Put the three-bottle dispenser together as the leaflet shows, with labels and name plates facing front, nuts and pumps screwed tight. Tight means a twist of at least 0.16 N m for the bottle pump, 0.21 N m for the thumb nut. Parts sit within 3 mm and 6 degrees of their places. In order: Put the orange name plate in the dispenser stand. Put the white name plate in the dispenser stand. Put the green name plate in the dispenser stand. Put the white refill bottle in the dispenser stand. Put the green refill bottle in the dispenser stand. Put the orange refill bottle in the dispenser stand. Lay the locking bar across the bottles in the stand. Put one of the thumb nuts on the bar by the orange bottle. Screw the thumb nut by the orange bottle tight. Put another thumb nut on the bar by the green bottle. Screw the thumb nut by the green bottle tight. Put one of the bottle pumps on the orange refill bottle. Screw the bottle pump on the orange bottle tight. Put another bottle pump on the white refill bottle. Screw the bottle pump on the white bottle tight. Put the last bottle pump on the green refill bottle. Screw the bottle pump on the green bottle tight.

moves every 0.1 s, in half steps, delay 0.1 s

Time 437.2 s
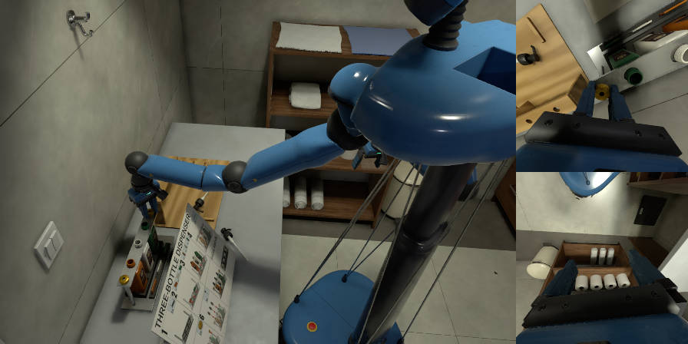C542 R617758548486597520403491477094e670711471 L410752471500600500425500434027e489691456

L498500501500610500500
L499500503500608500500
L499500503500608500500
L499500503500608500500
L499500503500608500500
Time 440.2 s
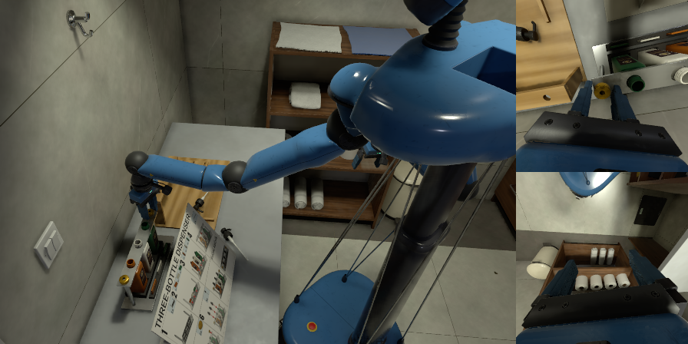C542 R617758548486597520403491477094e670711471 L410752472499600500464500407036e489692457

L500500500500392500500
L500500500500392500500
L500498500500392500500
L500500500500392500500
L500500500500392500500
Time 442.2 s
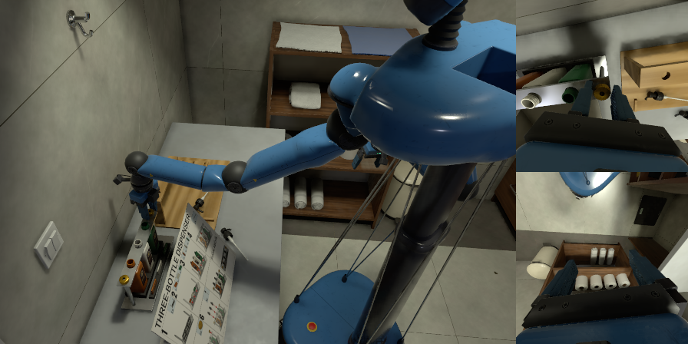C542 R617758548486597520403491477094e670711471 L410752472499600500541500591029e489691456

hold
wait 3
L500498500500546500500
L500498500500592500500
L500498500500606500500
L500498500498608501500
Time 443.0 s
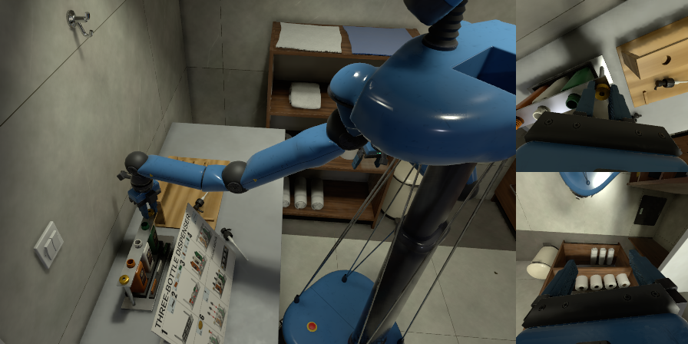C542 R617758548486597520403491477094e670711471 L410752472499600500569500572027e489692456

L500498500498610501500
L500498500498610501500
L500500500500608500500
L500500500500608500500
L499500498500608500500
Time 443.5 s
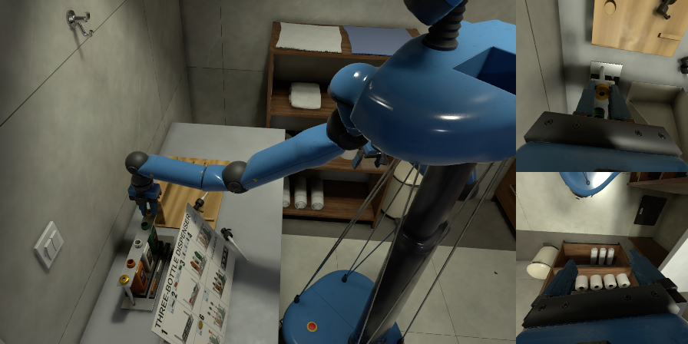C542 R617758548486597520403491477094e670711471 L410752472499600500597501476027e489692456

L499500498500608500500
L497500499498608501500
L498500501498608501500
L498500501498608501500
L498500501500608500500
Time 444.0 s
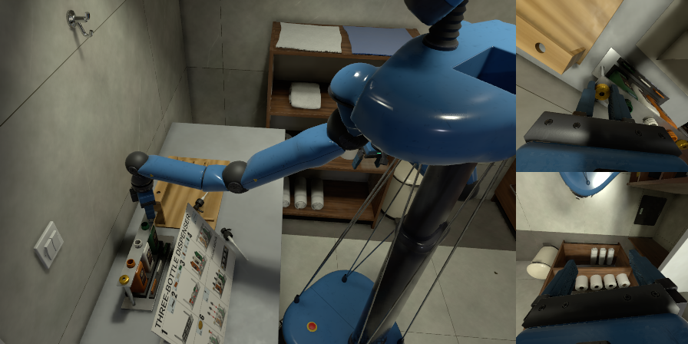C542 R617758548486597520403491477094e670711471 L410752472499600500529500404027e489692456

L498500501500608500500
L498500501498608501500
L498500501498608501500
L498500501500610500500
L498500501500610500500
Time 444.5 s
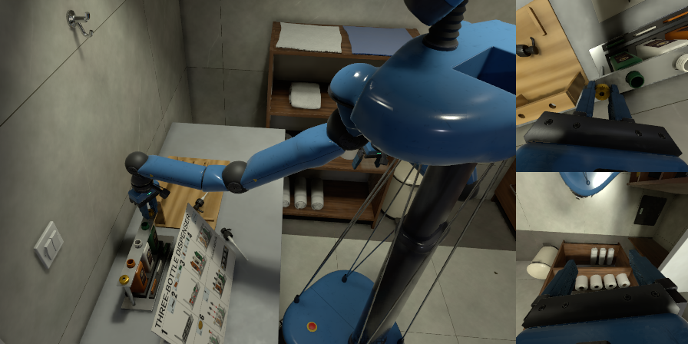C542 R617758548486597520403491477094e670711471 L410752472500600500432500426027e489691456

L498500501500608500500
L499500503500608500500
L499500503500608500500
L499500503500608500500
L499500503500608500500
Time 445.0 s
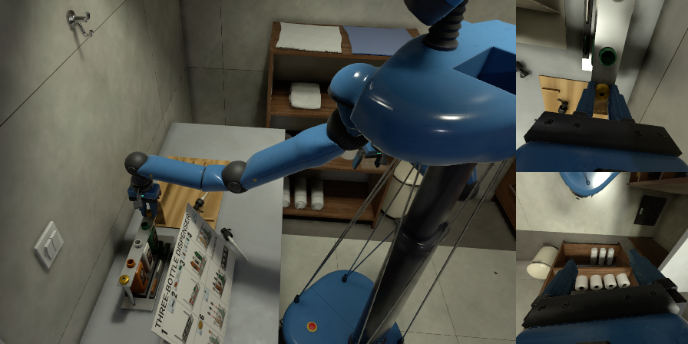C542 R617758548486597520403491477094e670711471 L410752471500600500402500522027e489691456

L501500502498610501500
L501500502498608501500
L501500502500608500500
L501500502500602500510
L501500502500562500509
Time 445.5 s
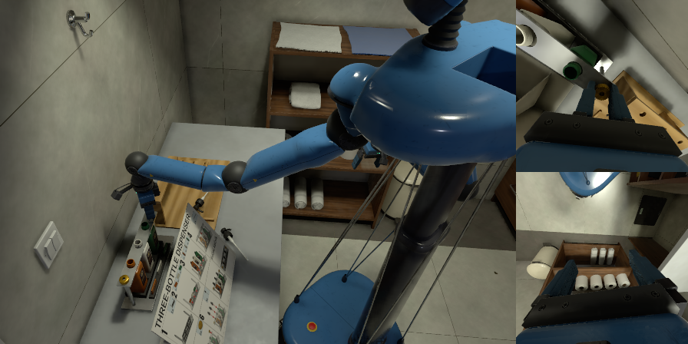C542 R617758548486597520403491477094e670711471 L410752472499600500469500595027e489692456

L501500502500520500500
hold
hold
hold
hold
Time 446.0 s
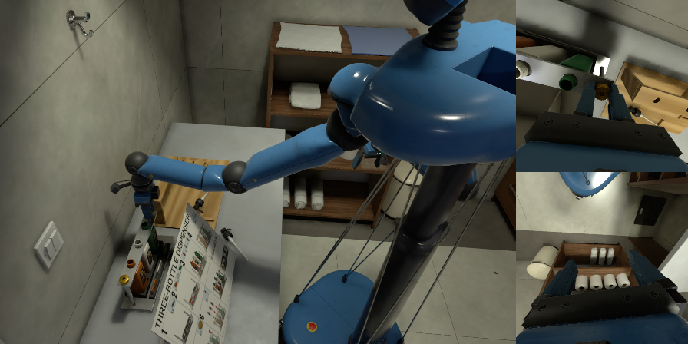C542 R617758548486597520403491477094e670711471 L410752472499600500497500600032e489692457

hold
L501498497500494500500
L501498497500454500500
L500500500500412500500
L500500500500396500500
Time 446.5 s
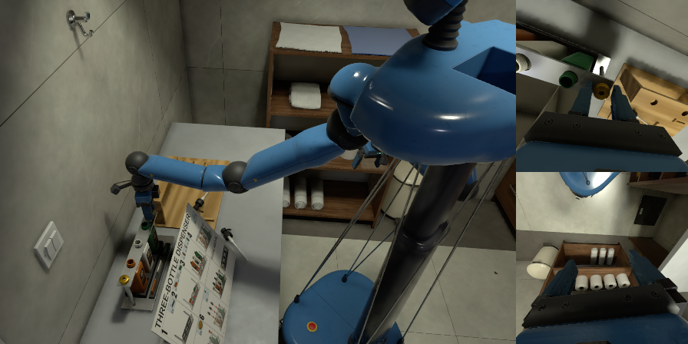C542 R617758548486597520403491477094e670711471 L410752472499600500481500598036e489692457

L500498500502392499500
L500498500502392499500
L500500500500392500500
L500500500500392500500
L500500500500392500500
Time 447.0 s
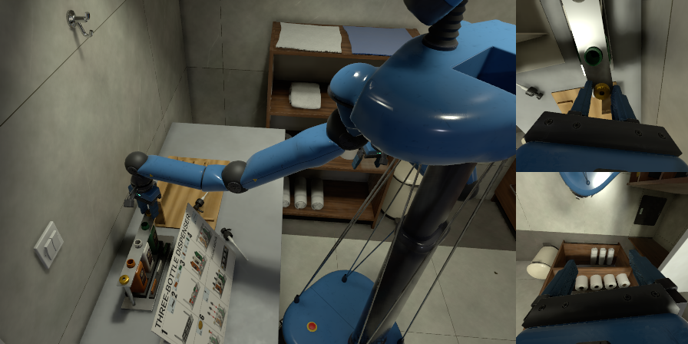C542 R617758548486597520403491477094e670711471 L410752472500600500411500545036e489691457

L500498500500392500500
L500498500500392500500
L500500500500392500500
L500500500500392500500
L500498500500390500500
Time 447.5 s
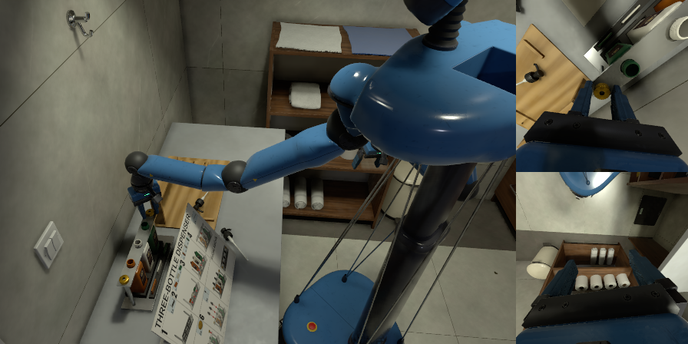C542 R617758548486597520403491477094e670711471 L410752472500600500422500437036e489691457

L500498500501392502500
L500500500501392502500
L502500499502392499500
L502500499502392499500
L500500500500392500500
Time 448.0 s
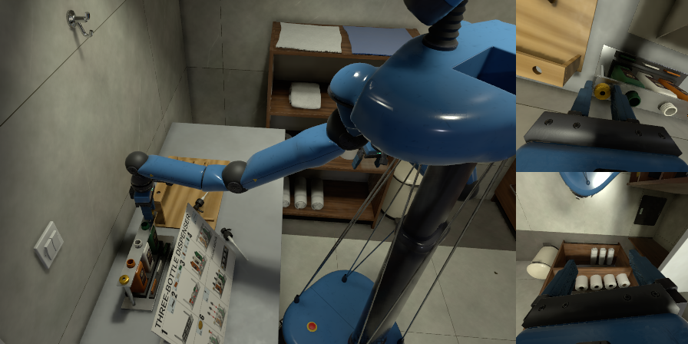C542 R617758548486597520403491477094e670711471 L410752472499600500515500401036e489691457

L500500500500392500500
L500498500500392500500
L500498500500392500500
L500498500501390502500
L500500500501390502500
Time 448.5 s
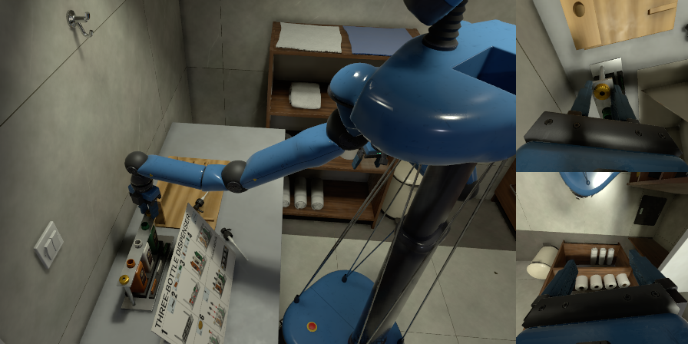C542 R617758548486597520403491477094e670711471 L410752472500600500593500463036e489691457

L500500500500392500500
L500500500500392500500
L500500500501392502500
L500500500501392502500
L500498500502400499500
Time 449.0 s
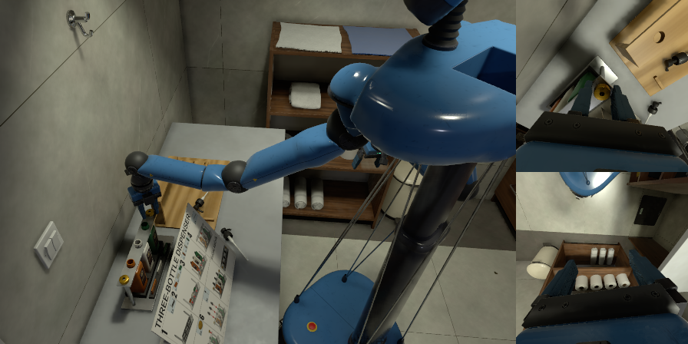C542 R617758548486597520403491477094e670711471 L410752472499600500579501562036e489691457

L502498499502438499500
hold
L500500500
L500500500500500500464
hold
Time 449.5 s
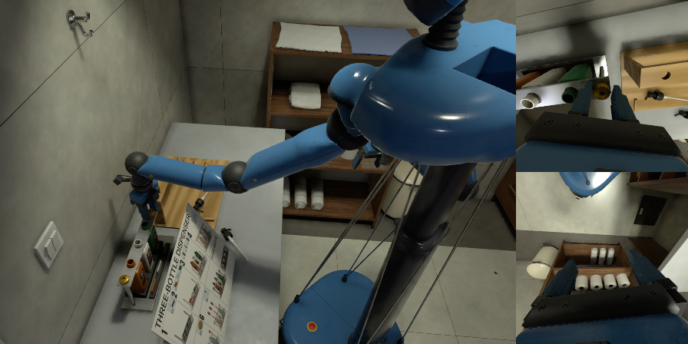C542 R617758548486597520403491477094e670711471 L410752472499600500541500591036e489691456

hold
hold
hold
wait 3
L500500500498546501500
L500500500498592501500
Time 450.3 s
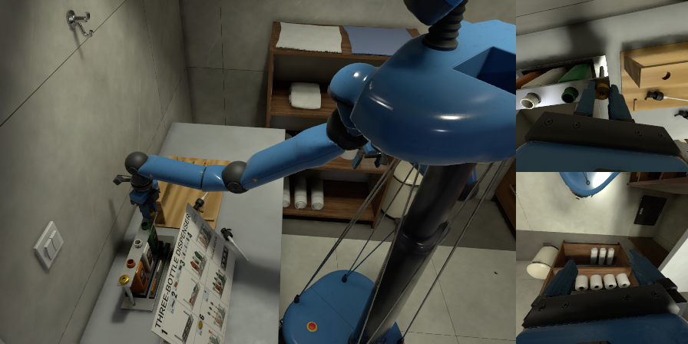C542 R617758548486597520403491477094e670711471 L410752472499600500541500591027e489691456

L500500500500606500500
L500500500500606500500
L500500500498606501500
L500500500498606501500
L500500500500608500500
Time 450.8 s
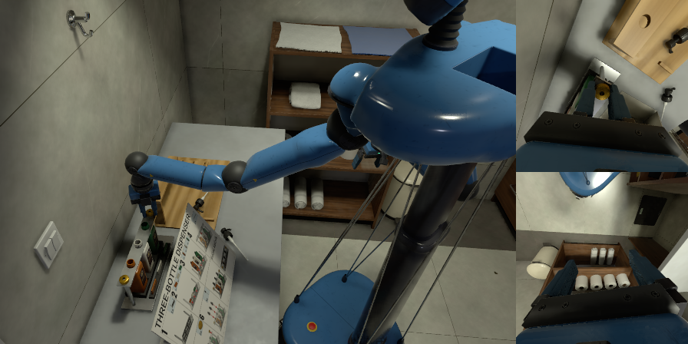C542 R617758548486597520403491477094e670711471 L410752472500600500598500519027e489691456

L500500500500608500500
L500500500500608500500
L500500500500606500500
L498500501498606501500
L498500501498606501500
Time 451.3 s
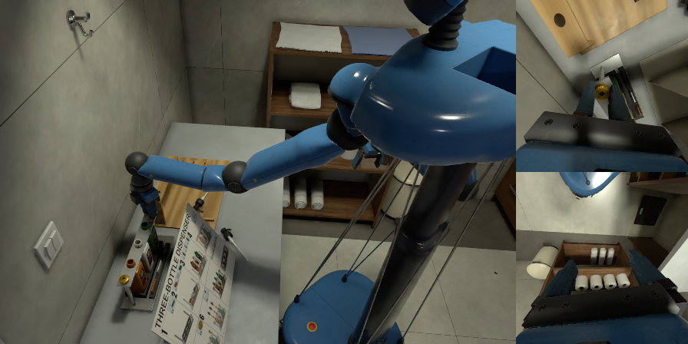C542 R617758548486597520403491477094e670711471 L410752472500600500567500426027e489691456

L498500501498608501500
L498500501500608500500
L498500501498606501500
L498500501498606501500
L498500501498608501500
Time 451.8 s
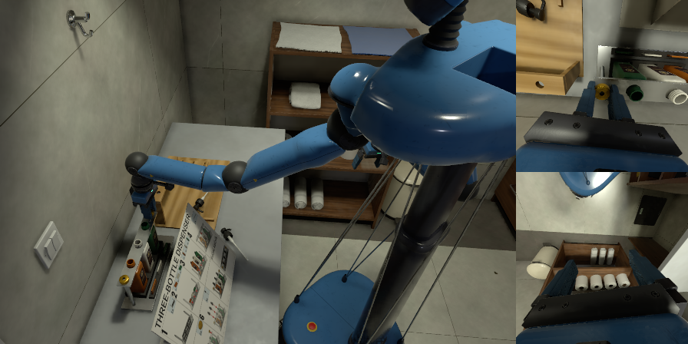C542 R617758548486597520403491477094e670711471 L410752472499600500472500404027e489692456

L498500501498608501500
L500500500500610500500
L500500500500610500500
L500500500498608501500
L499500498498600501500
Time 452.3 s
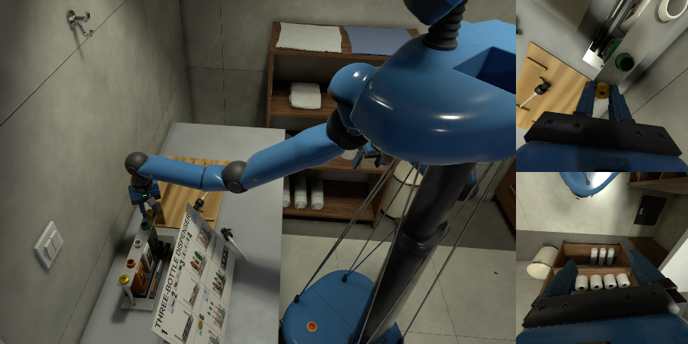C542 R617758548486597520403491478094e670711471 L410752472500600500403500475028e489691456

L499500498500562500500
hold
hold
hold
hold
L500500500498536501500
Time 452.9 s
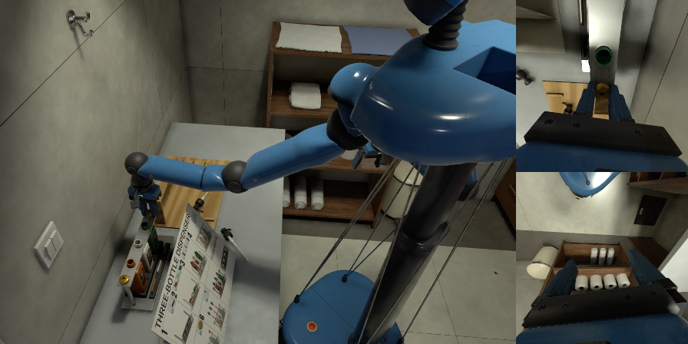C542 R617758548486597520403491477094e670711471 L410752472500600500402500522027e489691456

L500500500498570501500
L500500500500580500500
L500500500500578500500
L498500501500578500500
L500500500500574500500
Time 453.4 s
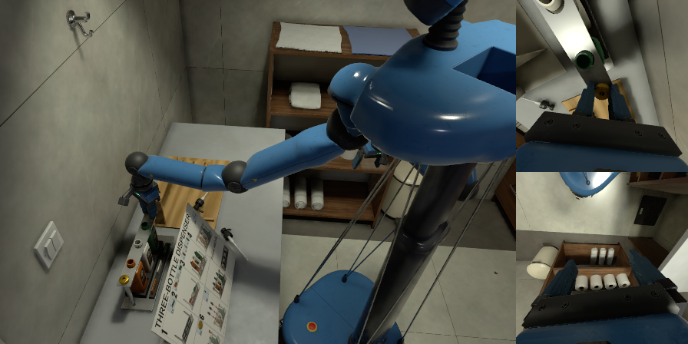C542 R617758548486597520403491477094e670711471 L410752472500600500429500570028e489691457

L500500500500546500500
L500500500500516500500
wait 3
L500500500500502500514
hold
L500500500500500500500
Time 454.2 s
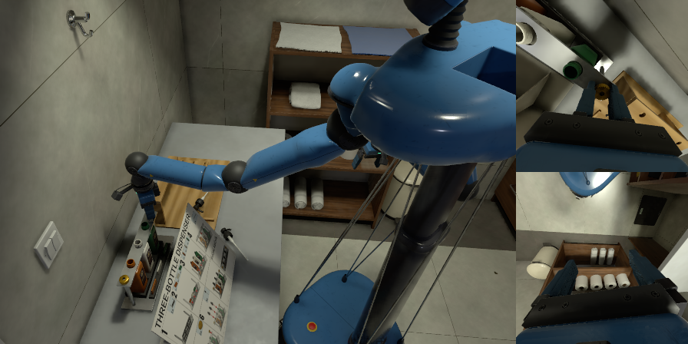C542 R617758548486597520403491477094e670711471 L410752472500600500458500591027e489691457

hold
hold
hold
L500498500
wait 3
L500500500500452500495
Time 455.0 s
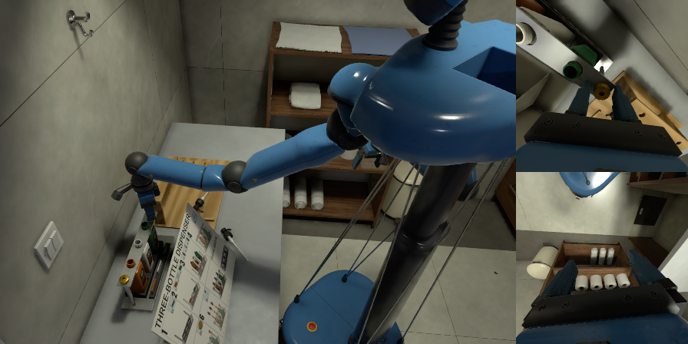C542 R617758548486597520403491477094e670711471 L410752472500600500458500591041e489691457

L500500500500402500500
L500500500500386500500
L500500500501384502500
L500500500501384502500
L503500501502392499464
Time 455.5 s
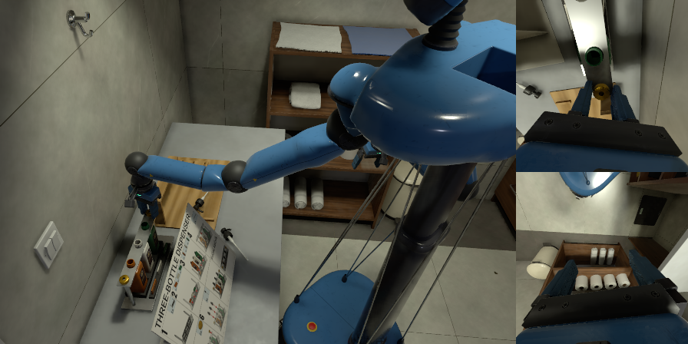C542 R617758548486597520403491477094e670711471 L410752472499600500405499532036e489691457

L503500501502434499500
L500500500500478500500
hold
L500500500500506500500
L500500500500546500500
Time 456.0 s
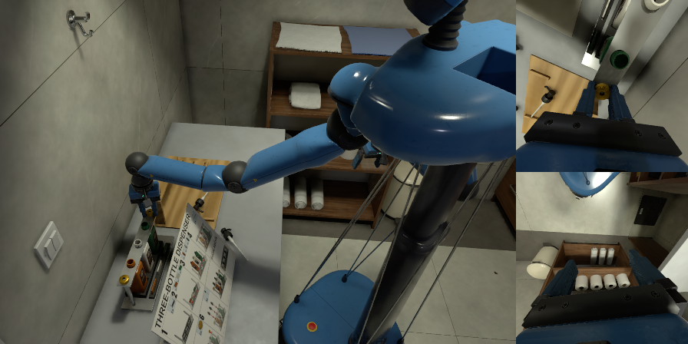C542 R617758548486597520403491477094e670711471 L410752472499600500402499481027e489691457

L500500500500592500500
L500500500500612500500
L500500500498614501500
L500500500498614501500
L498498501500612500500
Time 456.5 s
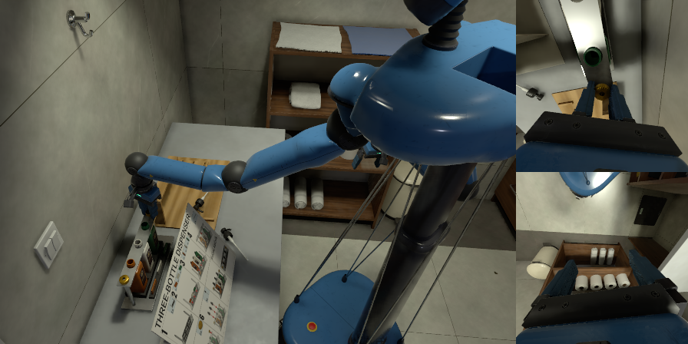C542 R617758548486597520403491477094e670711471 L410753472500600500411500546028e489691457

L498498501500614500500
L498498501500606500512
L500500500500566500500
L500500500500524500500
hold
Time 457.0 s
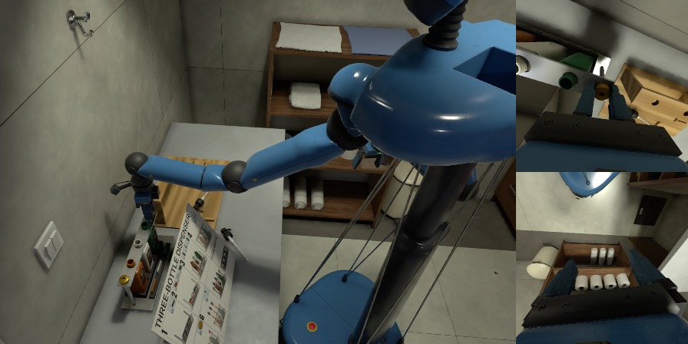C542 R617758548486597520403491477094e670711471 L410752472500600500491500600028e489691457

hold
hold
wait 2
L501486502
L505474506501496502500
L518474520504480505500
